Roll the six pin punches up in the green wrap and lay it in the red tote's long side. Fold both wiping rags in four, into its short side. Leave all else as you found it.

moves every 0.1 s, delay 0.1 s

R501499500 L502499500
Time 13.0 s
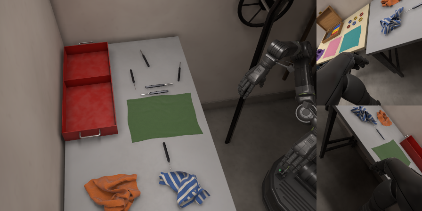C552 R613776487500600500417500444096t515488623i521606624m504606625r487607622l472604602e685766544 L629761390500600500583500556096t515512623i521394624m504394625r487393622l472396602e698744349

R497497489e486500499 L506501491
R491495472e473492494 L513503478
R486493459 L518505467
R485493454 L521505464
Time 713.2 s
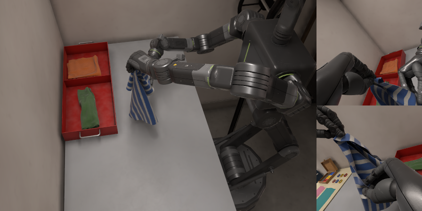C552 R490750478524531408404492472000t515538625i521553626m504549627r487547622l472549610e563770565 L480718468472590534557544431000t515450622i523444627m503448627r487453621l472451609e563655391

Rt501514495i499491497m501495497
Rt503529487i498483493m501490495
Rt505542476i497475488m502486492
Rt506543474i497475487
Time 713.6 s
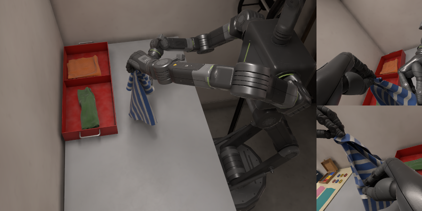C552 R490750478524531408404492472000t515540625i521551626m504548626r487547622l472549610e563770565 L480718468472590534557544431000t515450622i523444627m503448627r487453621l472451609e563655391

hold
R502500499
Rt505541475
Rm503489493
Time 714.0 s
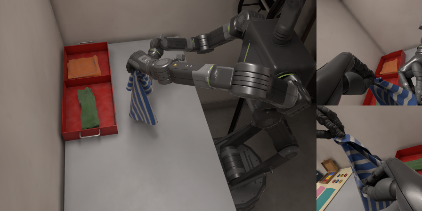C552 R490750478524531408404492472000t516542625i522551626m502547626r487547622l472549610e563770565 L480718468472590534557544431000t515450622i523444627m503448627r487453621l472451609e563655391

R501500498
hold
hold
R502500499
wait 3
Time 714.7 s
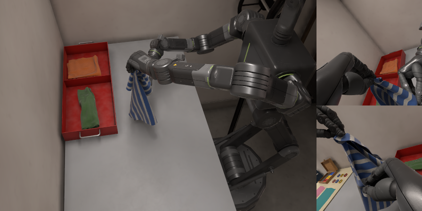C552 R490751477524531408404492472000t516542625i522551626m504547625r487547622l472549610e563771565 L480718468472590534557544431000t515450622i523444627m504448627r487453621l472451609e563655391

hold
hold
hold
hold
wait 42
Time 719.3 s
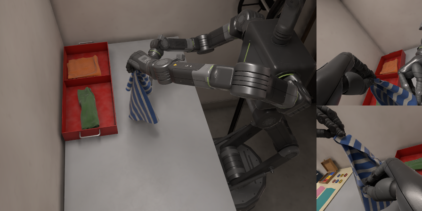C552 R490751477524531408404492472000t516542625i522551626m504547625r487547622l472549610e563771565 L480718468472590534557544431000t515450622i523444627m504448627r487453621l472451609e563655391

hold
hold
hold
hold
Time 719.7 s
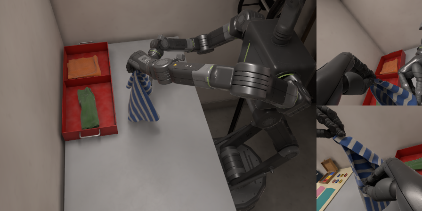C552 R490751477524531408404492472000t516542625i522551626m504547625r487547622l472549610e563771565 L480718468472590534557544431000t515450622i523444627m504448627r487453621l472451609e563655391

hold
hold
hold
hold
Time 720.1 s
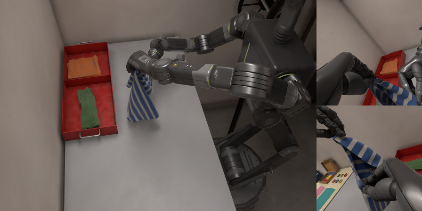C552 R490751477524531408404492472000t516542625i522551626m504547625r487547622l472549610e563771565 L480718468472590534557544431000t515450622i523444627m504448627r487453621l472451609e563655391

hold
hold
hold
hold
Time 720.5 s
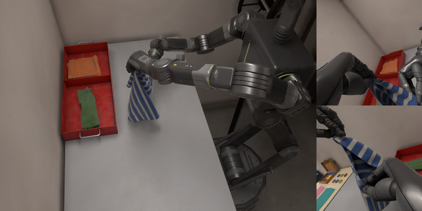C552 R490751477524531408404492472000t516542625i522551626m504547625r487547622l472549610e563771565 L480718468472590534557544431000t515450622i523444627m504448627r487453621l472451609e563655391

hold
hold
hold
hold
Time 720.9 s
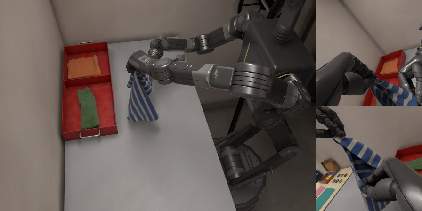C552 R490751477524531408404492472000t516542625i522551626m504547625r487547622l472549610e563771565 L480718468472590534557544431000t515450622i523444627m504448627r487453621l472451609e563655391

hold
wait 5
R497496498505502504500 L500499494503497503500
R492492496510505507500 L498500488506495507500
R489490494513506510500 L497500483509494509500
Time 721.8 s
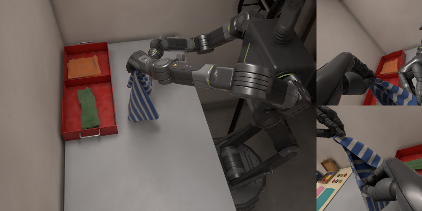C552 R488750477522535409404490473000t516542625i522551626m504547625r487547622l472549610e561769566 L479718467469588535558547433000t515450622i523444627m504448627r487453621l472451609e562660384

R488490492513506510500 L497501482509494509500
R489490493513506510500 L497501483509494509500
R489489493512507509500 L498501485508494509500
R489488492512507509500 L498501484508494509500
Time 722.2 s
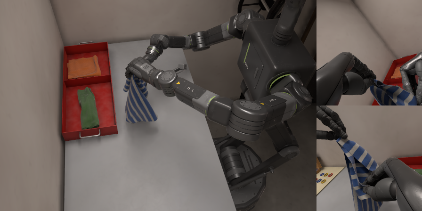C552 R483748475508553416404482479000t516543624i522551626m504547625r487547622l472549610e555765565 L477718461455579542556561445000t515450622i523444627m503448627r487453621l472451609e561682367

R489488490512507509500 L497501481508494508500
R489488488513506510500 L496502476506494506500
R490488485513506510500 L495502473504494505500m502515491
R490487483512506509500 L495501471503494504500
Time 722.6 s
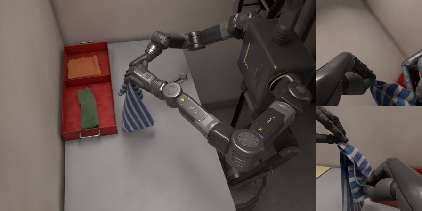C552 R477744471494567426405473484000t516543624i522551626m504547625r487547622l472549610e547761559 L474719452444570544554571456000t515450622i523444627m503448627r487453621l472451609e564700358

R490487482512507509500 L496502470503494503500
R490487482512507509500 L496501470502495503500
R490487481512506509500 L495502469502495503500m504514492
R490487481512506509500 L495501469502495503500t506468479
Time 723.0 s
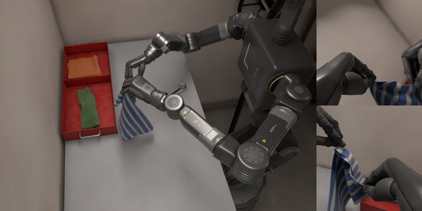C552 R472739464479577440408464487000t515543624i522551626m504547625r487547622l472549610e540756550 L471720440438566542554575462000t515450622i523444627m501449626r487453621l472451609e569707353

R490486479512506509500 L495502469502494503500
R491485477512506509500 L494501471501495502500
R490483475512506509500 L494502471500496501500
R490482475512507510500 L493501471500497500500
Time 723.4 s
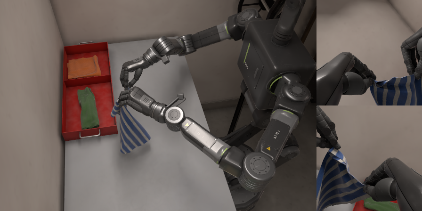C552 R467734456465583456411456487000t515543624i522551626m504547625r487547622l472549610e532750538 L468721427433563539554578468000t515450622i523444627m502449627r487453621l472451609e574711350

R490482475512507510500 L493502471500497499500
R491483474512506509500 L493501471500497499500
R491483474512506509500 L493501472500497499500
R491483474512506509500 L493501472500497500500
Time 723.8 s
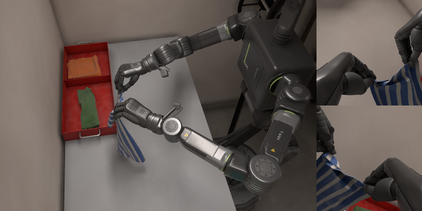C552 R461728446451584474416447487000t515544624i522551626m504547625r487547622l472549610e528741524 L465722415432564536556577470000t515450622i523444627m502449627r487453621l472451609e577709348

R491483477511506509500 L494501473499497500500
R495488486507504506500 L497501483
hold
L500498503500499500500
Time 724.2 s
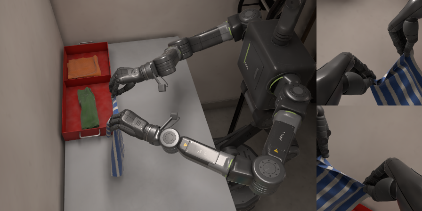C552 R458723438442581489420441485000t515544624i522552626m504547625r487547622l472549610e526735515 L462723405431564534557577471000t515450622i523444627m502449627r487453621l472451609e578708347

hold
hold
R501499500
hold
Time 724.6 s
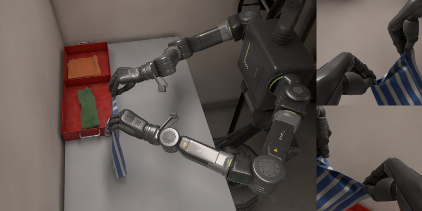C552 R458723439442581489421441485000t515544624i522552626m504547625r487547622l472549610e526735515 L462723406431564534558577472000t515450622i523444627m502449627r487453621l472451609e578708347

hold
L501498502
hold
hold
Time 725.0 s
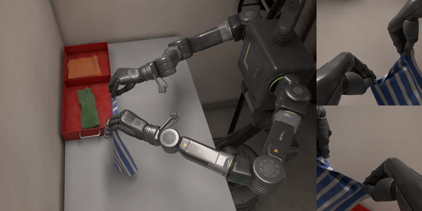C552 R458723438442581489421441485000t515544624i522552626m504547625r487547622l472549610e526735515 L462723405431564533558577472000t515450622i523444627m502449627r487453621l472451609e578708347

hold
hold
hold
hold
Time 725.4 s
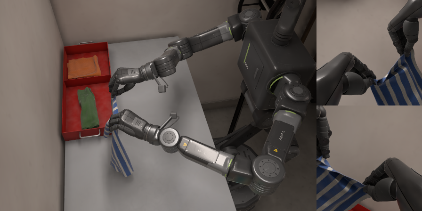C552 R458723438442581489421441485000t515544624i522552626m504547625r487547622l472549610e526735515 L462723406431564534558577472000t515450622i523444627m502449627r487453621l472451609e578708347

hold
hold
hold
hold
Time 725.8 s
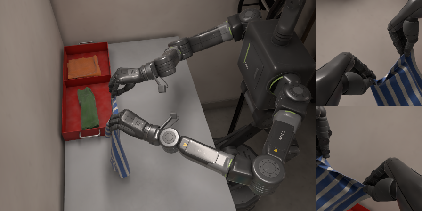C552 R458723438442581489421441485000t515544624i522552626m504547625r487547622l472549610e526735515 L462723406431564534558577472000t515450622i523444627m502449627r487453621l472451609e578708347

hold
hold
hold
hold
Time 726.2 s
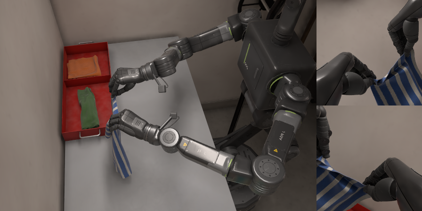C552 R458723438442581489421441485000t515544624i522552626m504547625r487547622l472549610e526735515 L462723406431564534558577472000t515450622i523444627m502449627r487453621l472451609e578708347

hold
hold
hold
hold
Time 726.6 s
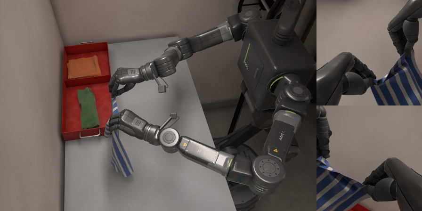C552 R458723438442581489421441485000t515544624i522552626m504547625r487547622l472549610e526735515 L462723406431564534558577472000t515450622i523444627m502449627r487453621l472451609e578708347

hold
hold
hold
hold
hold
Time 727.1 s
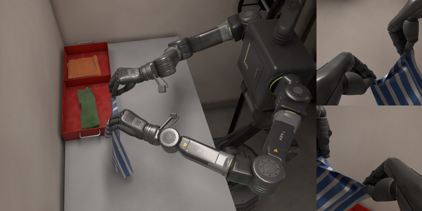C552 R458723438442581489421441485000t515544624i522552626m504547625r487547622l472549610e526735515 L462723406431564533558577472000t515450622i523444627m502449627r487453621l472451609e578708347

hold
hold
hold
hold
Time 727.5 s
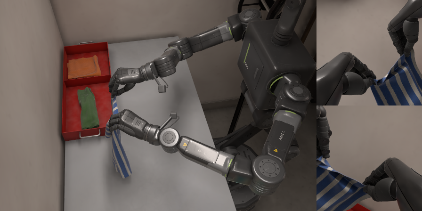C552 R458723438442581489421441485000t515544624i522552626m504547625r487547622l472549610e526735515 L462723406431564534558577472000t515450622i523444627m502449627r487453621l472451609e578708347

hold
hold
hold
hold
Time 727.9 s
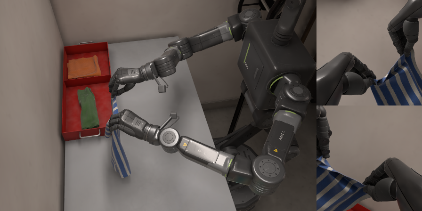C552 R458723438442581489421441485000t515544624i522552626m504547625r487547622l472549610e526735515 L462723406431564534558577472000t515450622i523444627m502449627r487453621l472451609e578708347

hold
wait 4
Le500501500
Re499497501 Le500507500
hold
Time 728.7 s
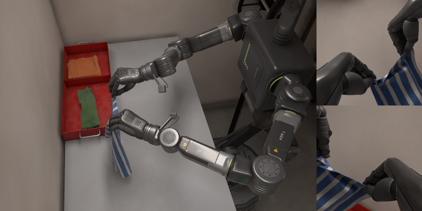C552 R458723438442581489421441485000t515544624i522552626m504547625r487547622l472549610e526735515 L462723406431564533558577472000t515450622i523444627m502449627r487453621l472451609e578709347

Le501509500
Le501510500
Le499511501
Le499511501
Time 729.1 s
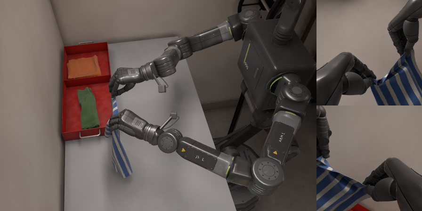C552 R458723438442581489421441485000t515544624i522552626m504547625r487547622l472549610e526734516 L462723406431564534558577472000t515450622i523444627m502449627r487453621l472451609e578713347

Le500514501
Le500519502
Le499524504
Le498528506
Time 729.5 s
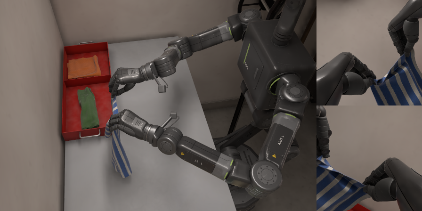C552 R458723438442581489421441485000t515544624i522552626m504547625r487547622l472549610e526734515 L462723406431564534558577472000t515450622i523444627m502449627r487453621l472451609e578720348

Le497530508
L501498502e496531510
Le495533513
Le494533516
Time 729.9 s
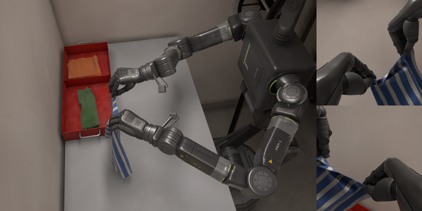C552 R458723438442581489421441485000t515544624i522552626m504547625r487547622l472549610e526734515 L462722406431564534558577472000t515450622i523444627m502449627r487453621l472451609e576733352

L501499501e496524513
Le497511507
hold
hold
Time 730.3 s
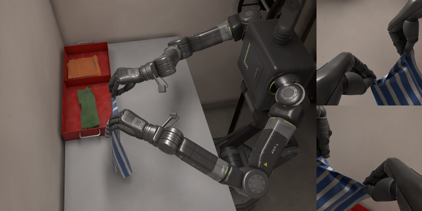C552 R458723438442581489421441485000t515544624i522552626m504547625r487547622l472549610e526734515 L462722406431564534558577472000t515450622i523444627m502449627r487453621l472451609e576739355

hold
hold
hold
hold
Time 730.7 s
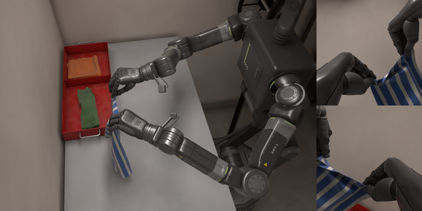C552 R458723438442581489421441485000t515544624i522552626m504547625r487547622l472549610e526734515 L462722406431564534558577472000t515450622i523444627m502449627r487453621l472451609e576739355

R502508499500500499500 L502507499499501498500
R503517497501501498500 L503516497498502496500
R506522496501501497500 L506522496498503495500
R509520497501501498500 L509521497498503495500
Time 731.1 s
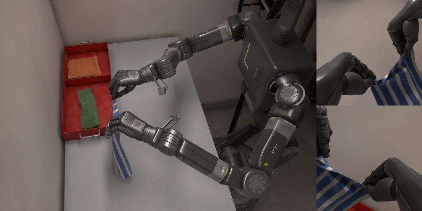C552 R458727437444582490419443485000t515544624i522552626m504547625r487547622l472549610e527737514 L462727405434567534560574469000t515450622i523444627m502449627r487453621l472451609e577739354

R515521499500501498500 L514520499497503495500
R519520501500501498500 L519519502497503496500
R522520503500500497500 L522520504497503496500
R523520504501500497500 L523520504497503495500
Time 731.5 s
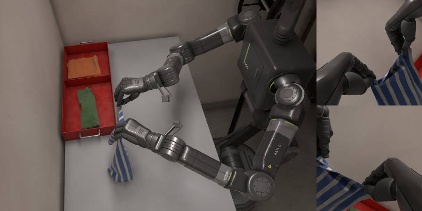C552 R464736436446584491417445486000t515544624i522552626m504547625r487547622l472549610e530743515 L468736404440572534563569464000t515450622i523444627m502449627r487453621l472451609e583740352

R526524504501500497500e506515506 L525523504497503495500
R528527504501500497500 L528526504497504494500
R529528505501500497500 L529527505497504494500
R529528505501500496500 L529527505496505494500
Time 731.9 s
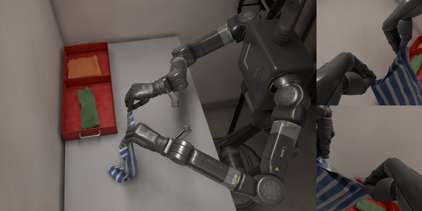C552 R474746437450586491415449485000t515544624i522552626m504547625r487547622l472549610e533750518 L479746405447578533566563458000t515449622i523444627m502449627r487453621l472451609e591740348

R529529505501500496500 L529528505496505494500
R529529505500500497500 L529528505496505494500
R529528505500500497500e511517506 L528528506496504495500
R529528504501500496500e511515505 L528528506496504495500
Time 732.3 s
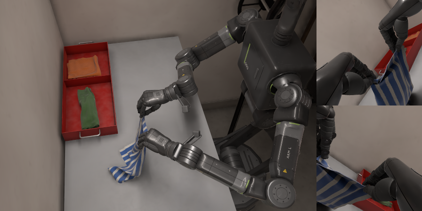C552 R486759438454588492413453485000t515544624i522552626m504547626r487547622l472549610e538758521 L491758406455583532567555451000t515449622i523444627m502449627r487453621l472451609e598740345

R529528504501500496500e512515503 L528527505496504494500
R529528504501500495500 L529528504496505494500
R529529505501500495500 L529528505496505494500
R529528504501500495500 L529528505496505494500
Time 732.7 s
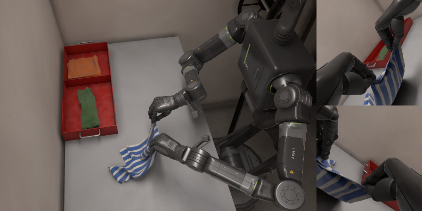C552 R498770439459591492410458484000t515544624i522552626m504547626r487547622l472549610e543765522 L502771407463588529568547444000t514449621i523444627m502449627r487453621l472451609e605738343

R529528504502501495500 L529527505495505494500t506469480
R527526504501501495500 L527526505495504495500
R517516503501500496500 L517516504497503496500
R507507503 L507506502
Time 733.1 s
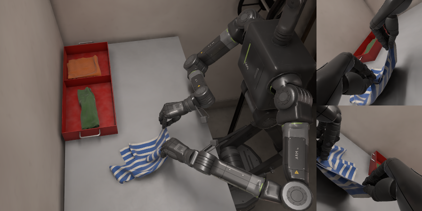C552 R509782440465594494408465484000t515544624i522552626m504547626r487547622l472549610e549771523 L514782408472592526568538437000t514449621i523444627m502449627r487453621l472451609e609737342

Re497497500
L500499501
hold
hold
